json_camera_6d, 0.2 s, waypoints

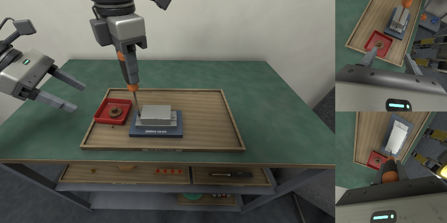R -86 -86 331, 0 69 73, 57 60 -56, 29. L -233 -39 366, 65 45 61, 15 71 -68, 75. Base. Head 3 46. Camera 376, 0 -69 -72
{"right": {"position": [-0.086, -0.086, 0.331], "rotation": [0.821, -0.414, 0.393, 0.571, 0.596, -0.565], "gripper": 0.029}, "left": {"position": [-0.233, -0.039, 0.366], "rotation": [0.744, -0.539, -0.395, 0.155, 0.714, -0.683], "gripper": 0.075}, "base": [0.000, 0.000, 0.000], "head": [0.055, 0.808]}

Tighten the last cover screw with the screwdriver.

{"right": {"position": [-0.086, -0.089, 0.328], "rotation": [0.800, -0.435, 0.413, 0.599, 0.581, -0.551], "gripper": 0.019}, "left": {"position": [-0.234, -0.039, 0.367], "rotation": [0.744, -0.539, -0.394, 0.155, 0.713, -0.683], "gripper": 0.075}, "base": [0.000, 0.000, 0.000], "head": [0.054, 0.808]}
